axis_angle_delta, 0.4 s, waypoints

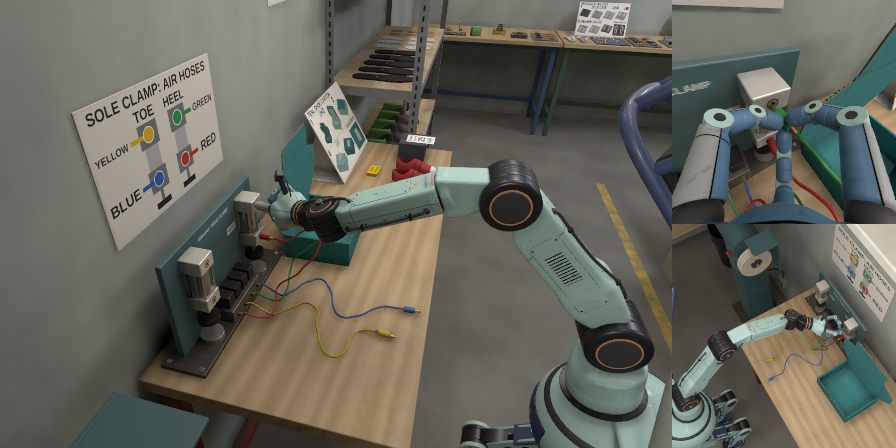R 748 -101 238, 80 -52 -30, -60 -72 -36, 10, tips 0 -10 131, 13 4 132, -14 8 133. Base. Camera 310 755 810, 24 -80 -55, -96 -29 1

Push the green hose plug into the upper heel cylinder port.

position: 0.5 0.3 0.1; rotation: -0.01 -0.39 0.92 12.4; gripper: 0.0; thumb: 0.0 0.3 -0.3; index: -1.1 -0.3 -0.7; middle: 1.0 -0.6 -0.7
base: 0.0 0.0 0.0
